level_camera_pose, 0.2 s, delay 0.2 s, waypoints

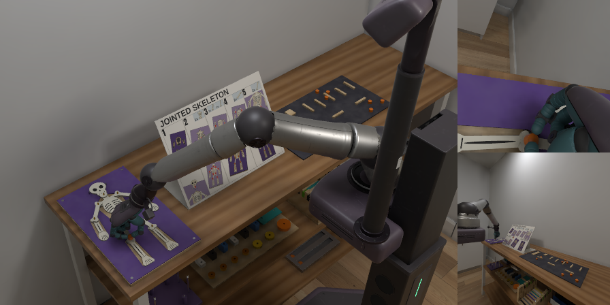R -285 1335 1127, 12 99 1, -98 12 -16, 3, tips 18 33 106, 19 58 108, 6 45 64, -11 42 57, -22 41 52. Base. Camera 1364, 0 66 75, 100 0 0
R429834532512599501402512484003t500500500i500500500m500500500r500500500l500500500 B500500500

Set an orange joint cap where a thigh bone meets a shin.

R429834532512599500402512485000t500503498i500498500l501499501
